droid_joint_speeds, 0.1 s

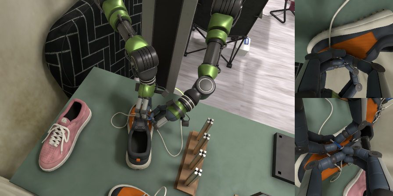R joints -38 -9 98 5 -79 44, 443 7 92, 71 6 -70, 70 -21 69, 0, tips 0 -5 130, 12 5 131, -12 5 132. L joints -5 -16 87 93 -31 120, 439 33 78, 23 -72 -65, 92 -5 38, 0, tips 0 7 128, 12 -4 129, -12 -8 130. Torso joints 773. Base. Camera 810 71 790, -55 -8 -83, -22 98 4

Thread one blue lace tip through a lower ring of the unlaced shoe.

[0.00, 0.00, 0.00, 0.00, 0.00, 0.00, 1.00, 0.000, -0.048, 0.013, 0.000, 0.033, 0.007, 0.000, 0.030, 0.001, 0.00, 0.00, 0.00, 0.00, 0.00, 0.00, 1.00, 0.000, 0.000, 0.000, 0.000, 0.000, 0.000, 0.000, 0.000, 0.000, 0.000, 0.000, 0.000, 0.00]
